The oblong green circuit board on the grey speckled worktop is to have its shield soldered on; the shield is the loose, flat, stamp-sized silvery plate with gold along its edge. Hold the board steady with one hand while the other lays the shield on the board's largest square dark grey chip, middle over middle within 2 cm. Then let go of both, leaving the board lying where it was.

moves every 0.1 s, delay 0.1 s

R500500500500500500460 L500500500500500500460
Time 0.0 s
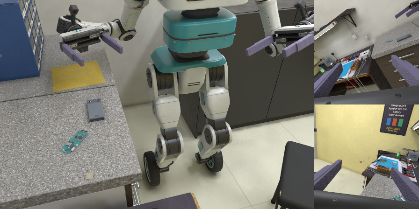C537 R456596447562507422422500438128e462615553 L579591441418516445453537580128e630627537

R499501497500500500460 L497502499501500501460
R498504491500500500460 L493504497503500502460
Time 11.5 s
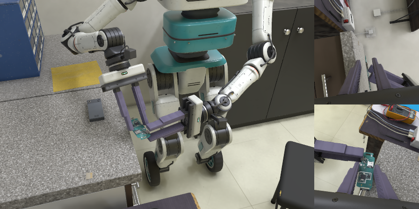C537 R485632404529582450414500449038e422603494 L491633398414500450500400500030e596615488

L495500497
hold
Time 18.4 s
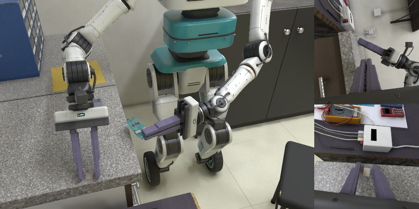C537 R455641365511582443402500482031e428600474 L488633397414500449500400500003e592613487

hold
R500501500500500500497
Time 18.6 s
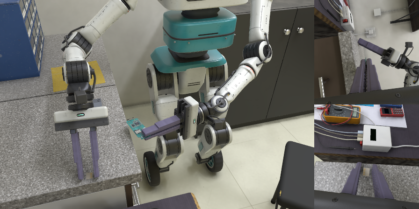C537 R455641365511582444402500482028e428600474 L488633397414500449500400500003e592613487

hold
R501501500500500500497
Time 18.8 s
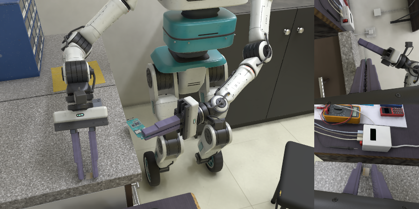C537 R455641365511582443402500482025e428600474 L488633397414500449500400500003e592613487

hold
R501501500500500500497
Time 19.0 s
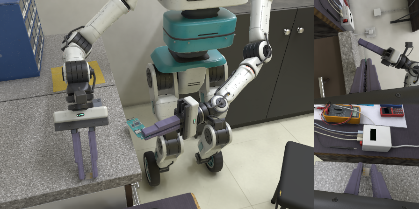C537 R455641365511582443402500482022e428600474 L488633397414500449500400500003e592613487

hold
R500501500500500500497
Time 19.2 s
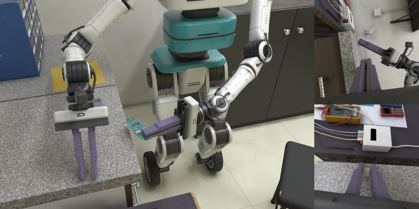C537 R455641365511582443402500482019e428600474 L488633397414500449500400500003e592613487

hold
R499501500500500500497
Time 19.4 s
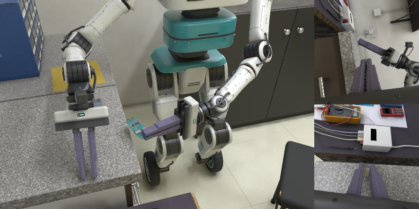C537 R455641365511582443402500482016e428600474 L488633397414500449500400500003e592613487

hold
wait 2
R500495500
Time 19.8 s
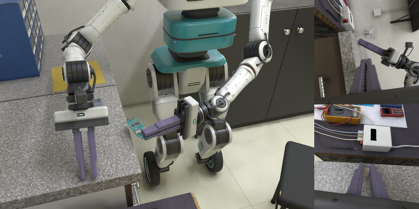C537 R455641365511582443402500482016e428600474 L488633397414500449500400500003e592613487

R501488500
R503478502500499500500
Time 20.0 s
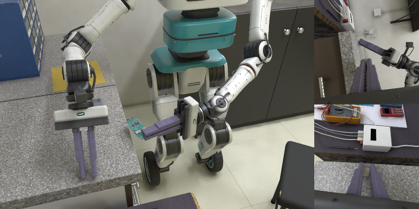C537 R455638365511582443402500482016e427599474 L488634397414500449500400500003e592613487

R505472507500497500500
R511469516500495500500
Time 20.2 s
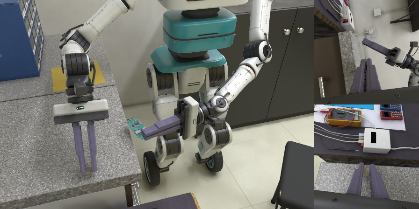C537 R456634366511582444402500481016e427598473 L488633397414500449500400500003e592613487

R517469525500493500500
R523476533500491500500e489493513
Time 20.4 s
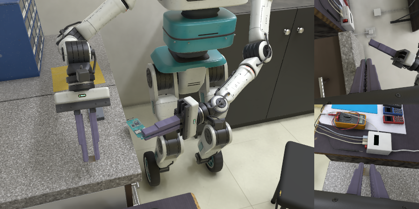C537 R459627370514582444403500476016e425596474 L488633397414500449500400500003e592613487

R526485537501490500500e491498516
R528492540501490500500
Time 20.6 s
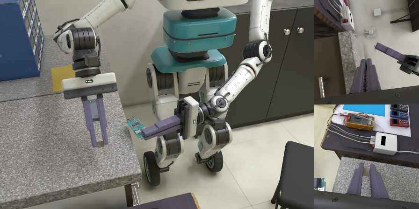C537 R465622380518582445405500468016e421594479 L488633397414500449500400500003e592613487

R528495541500490500500
R528497541500490500500
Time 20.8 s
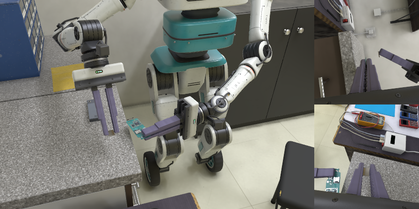C537 R470621387521582447407499462016e420594481 L488633397414500449500400500003e592613487

R528499540501490499500
R524504535501492499500
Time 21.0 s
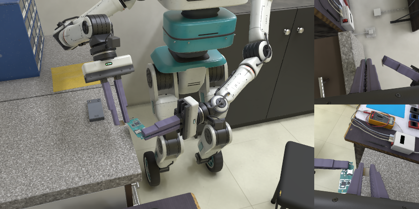C537 R476620396525582448410499456016e419595486 L488633397414500449500400500003e592613487

R520510529501495500500
R514514520501497500500
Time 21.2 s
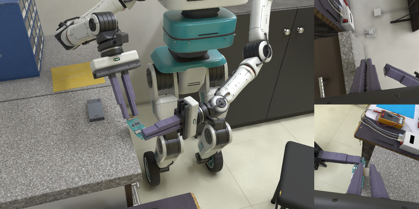C537 R481621403528582450413500451016e419596489 L488633397414500449500400500003e592613487

R508516512
R503514506
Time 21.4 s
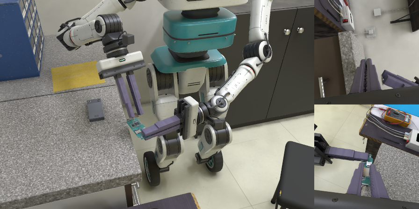C537 R484624407529582450414500449016e419598492 L488633397414500449500400500003e592613487

R501510502
R500505500
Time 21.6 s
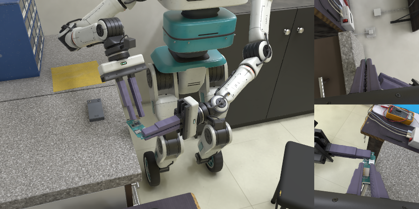C537 R484628408529582451414500449016e420600495 L488633397414500449500400500003e592613487

hold
hold
